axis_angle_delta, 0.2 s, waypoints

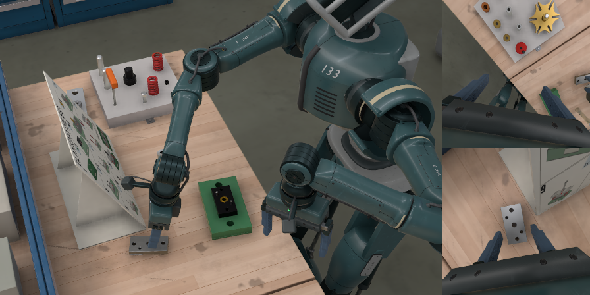R 564 67 49, 25 -8 -97, -31 -95 0, 59. L 338 360 245, -1 -2 -100, 66 -75 1, 110. Base. Camera 769 1204 1343, -24 -70 -67, -94 34 -3

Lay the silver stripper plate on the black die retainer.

right position: 0.0 0.0 -0.1; rotation: 0.55 -0.03 0.84 0.3
left position: 0.0 0.0 0.0
base: 0.0 0.0 0.0
